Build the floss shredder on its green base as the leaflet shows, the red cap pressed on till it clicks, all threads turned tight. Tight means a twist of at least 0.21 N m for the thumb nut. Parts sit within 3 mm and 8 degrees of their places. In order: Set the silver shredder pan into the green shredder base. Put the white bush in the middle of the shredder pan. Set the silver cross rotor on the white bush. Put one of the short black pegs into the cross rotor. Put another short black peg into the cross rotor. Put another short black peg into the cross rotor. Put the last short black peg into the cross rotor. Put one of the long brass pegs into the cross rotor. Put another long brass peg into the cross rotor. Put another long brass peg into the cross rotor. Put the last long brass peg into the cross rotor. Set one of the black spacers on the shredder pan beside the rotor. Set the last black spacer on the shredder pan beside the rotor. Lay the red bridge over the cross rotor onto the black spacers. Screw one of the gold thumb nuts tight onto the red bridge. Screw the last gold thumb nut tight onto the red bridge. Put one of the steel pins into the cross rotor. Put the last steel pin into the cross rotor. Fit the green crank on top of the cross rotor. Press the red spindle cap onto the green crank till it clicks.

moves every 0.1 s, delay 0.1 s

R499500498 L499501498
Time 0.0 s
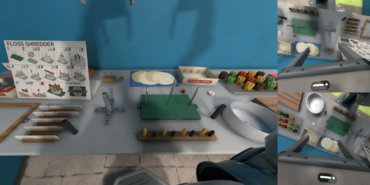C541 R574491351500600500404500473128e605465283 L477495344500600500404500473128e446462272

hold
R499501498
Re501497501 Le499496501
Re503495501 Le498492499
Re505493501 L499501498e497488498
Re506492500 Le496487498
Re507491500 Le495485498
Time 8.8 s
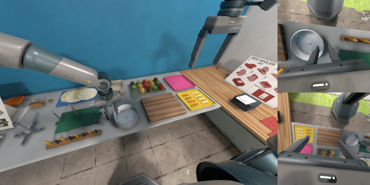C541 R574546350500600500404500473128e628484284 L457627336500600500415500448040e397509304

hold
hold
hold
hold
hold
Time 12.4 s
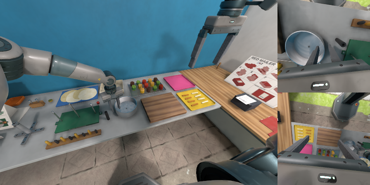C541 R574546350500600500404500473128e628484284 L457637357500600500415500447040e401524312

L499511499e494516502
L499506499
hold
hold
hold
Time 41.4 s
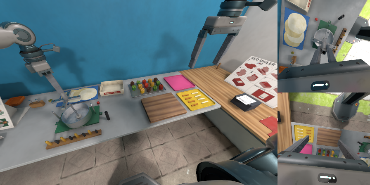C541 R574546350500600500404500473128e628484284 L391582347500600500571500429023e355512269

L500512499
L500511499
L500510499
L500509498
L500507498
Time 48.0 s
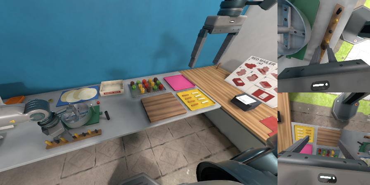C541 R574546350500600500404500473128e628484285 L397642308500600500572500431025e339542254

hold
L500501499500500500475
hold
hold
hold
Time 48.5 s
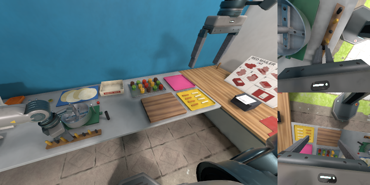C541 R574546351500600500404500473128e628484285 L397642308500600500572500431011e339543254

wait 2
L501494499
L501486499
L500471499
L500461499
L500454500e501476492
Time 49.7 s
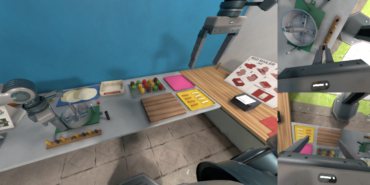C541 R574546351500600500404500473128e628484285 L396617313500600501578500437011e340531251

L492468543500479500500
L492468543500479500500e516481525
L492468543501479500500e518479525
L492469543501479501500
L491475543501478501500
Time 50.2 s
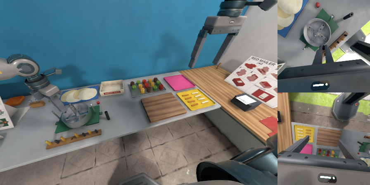C541 R574546350500600500404500473128e628484285 L392603332501600500594499465011e346524260

L492482543501479501500
L492492540500480500500
L493500535501483500500
L494511526501487500500
L496522517501491501500
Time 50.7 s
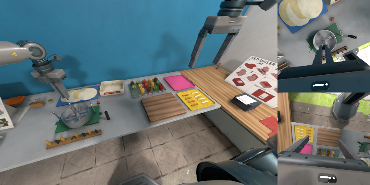C541 R574546350500600500404500473128e628484284 L389597351500600500600500496011e354520272

L498532509
L499536503e502514510
L500530500
L500520499
L500509498
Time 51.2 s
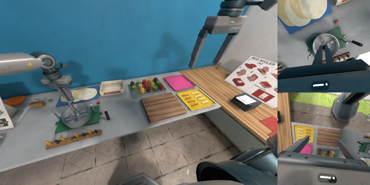C541 R574546350500600500404500473128e628484284 L388610354500600500600500501011e356525277

hold
hold
L500501499
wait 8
L498506498500499499500
L497514497
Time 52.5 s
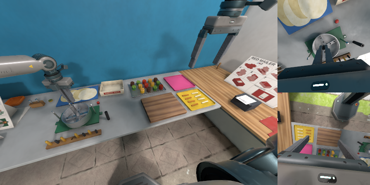C541 R574546350500600500404500473128e628484284 L388611354500600500600500501011e355527278

L497525497
L498532498
L499536498
L500535499
L500529499
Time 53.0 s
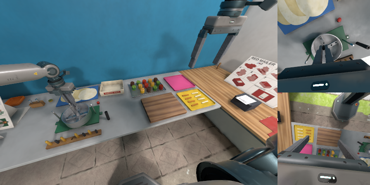C541 R574546350500600500404500473128e628484284 L387622354500600500600500502011e354532278

L500521499
L500515499e502505504
L501512499
L500510499
L500509499
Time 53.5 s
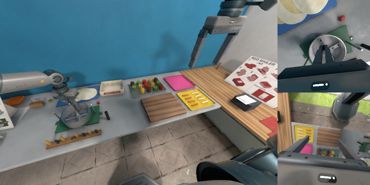C541 R574546350500600500404500473128e628484284 L387632354500600500600500502011e355537280

hold
hold
hold
hold
L500503499
L500505499
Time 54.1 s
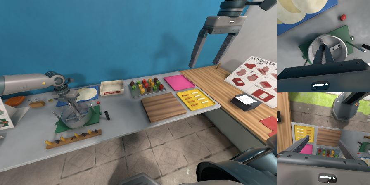C541 R574546350500600500404500473128e628484284 L387634354500600500600500502011e355538280

hold
L500502499500500500510
L500501499500500500508
hold
hold
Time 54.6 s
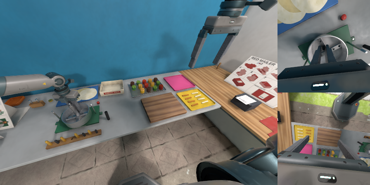C541 R574546350500600500404500473128e628484284 L387635354500600500600500502019e355539281

L500499499
L500493499
L500483499
L500468499
L500455499
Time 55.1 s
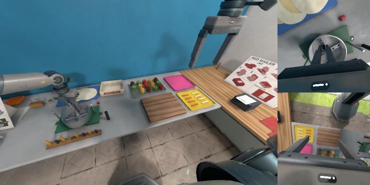C541 R574546350500600500404500473128e628484284 L387632354500600500600500502019e355537280

L500444498e502471493
L500439498e503470493
L501443498500501500500e504471494
L502452496500502500500
L506469489499505500500
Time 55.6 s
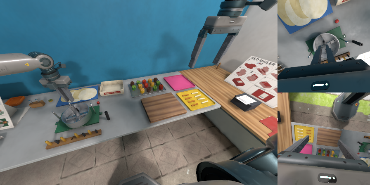C541 R574546350500600500404500473128e628484285 L387605354500600501600500501019e355524275

L512483481499509500505
L518494471500515500500
L524500464500520500500
L526507459500522500500
L528513457500523500500e492502487
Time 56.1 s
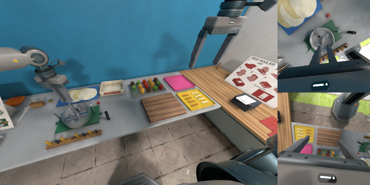C541 R574546350500600500404500473128e628484285 L394601343500600500598500481024e352521270

L528524457500523500500e493505490
L529533457499523500500
L528541457499523499500
L527543457499522499500
L525541461500520499500
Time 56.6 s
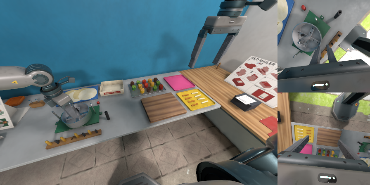C541 R574546350500600500404500473128e628484285 L407613324500600500585501447024e348525266

L522536466500518499500
L515530477500512499500e501511506
L508523487499506500500e501507506
L503513495500502500500e501505504
hold
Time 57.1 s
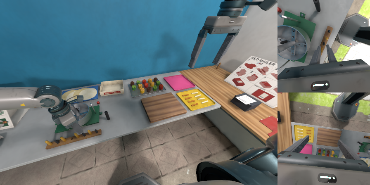C541 R574546350500600500404500473128e628484285 L414627313500600500572500431024e348531268

hold
hold
L500501499
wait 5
L499501499
hold
hold
L500501499
hold
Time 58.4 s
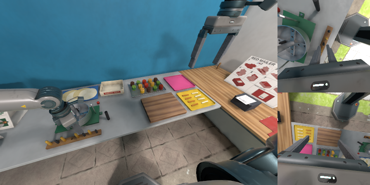C541 R574546350500600500404500473128e628484285 L414628313500600500572500431024e347533268

L500502499
L500507499
L500514499499501500500
L500523499
L500529499
L500528499
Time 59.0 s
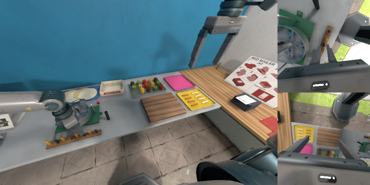C541 R574546350500600500404500473128e628484285 L414635313500600499572499430024e348537270

L500523499
L500516499e501506504
L500511499
hold
hold
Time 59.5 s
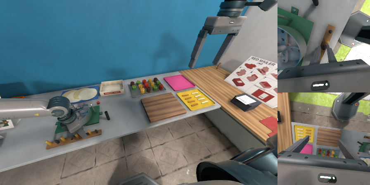C541 R574546350500600500404500473128e628484285 L414642313500600499572499430024e348541272

hold
L500500499500500500475
hold
hold
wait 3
L500494499
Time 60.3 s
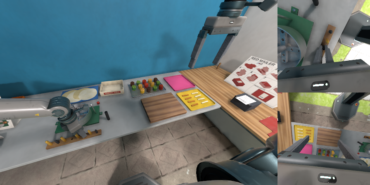C541 R574546350500600500404500473128e628484285 L414642313500600499572499430011e348541272

L500485499
L500471499
L500460499
L498454501500498500500e500471489
L496454504500495500500
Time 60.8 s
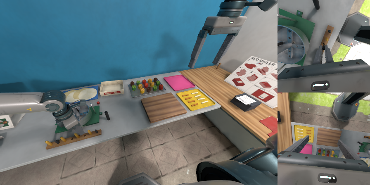C541 R574546350500600500404500473128e628484285 L414631313500600500572500430011e348536270

L491462510500489500500
L486471517500484500500
L482479521500481500500
L480483523500479500500
L480484523500478501500
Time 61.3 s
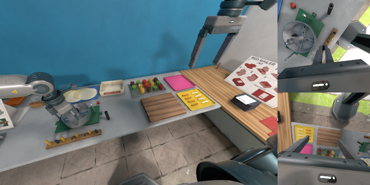C541 R574546351500600500404500473128e628484285 L409616320501600499585499447011e347527265

L480484524500478501500e504490502
L481483524500479501500e505490504
L481484524501479500500e504491503
L481485524501479500500
L481488522501479500500
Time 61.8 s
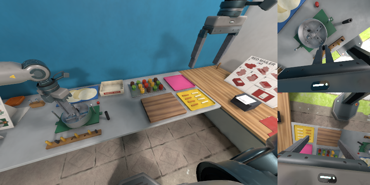C541 R574546350500600500404500473128e628484285 L399608332501600499598499482011e349523266

L484497519500482501500
L487507515500486501500
L492515509500492501500
L496517503501496500500
L499513500
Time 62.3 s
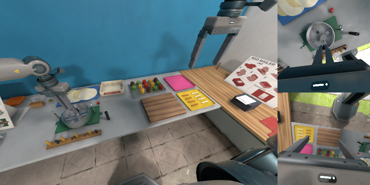C541 R574546350500600500404500473128e628484284 L394609339500600499600500501011e350524268

hold
hold
hold
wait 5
L500507498
L500515498
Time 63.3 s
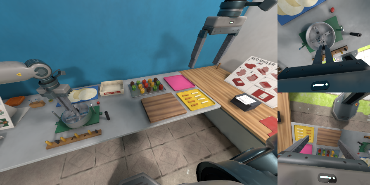C541 R574546350500600500404500473128e628484285 L394612339500600500600500501011e349526268

L500526498
L500532499e502512508
L500536499
L500534499
L500528499
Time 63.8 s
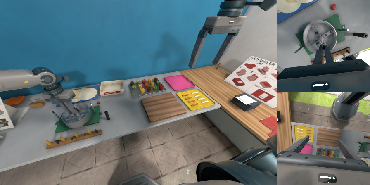C541 R574546350500600500404500473128e628484285 L394622338500600500600500502011e349530270

L501520499
L500515499
L500512499
L500511499
L500508499
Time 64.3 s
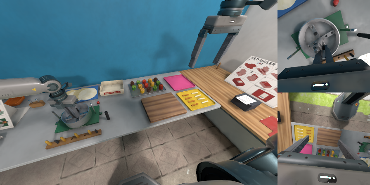C541 R574546350500600500404500473128e628484284 L394632338500600500600500501011e349535272

L500505499
hold
hold
hold
L500503499
L500505499
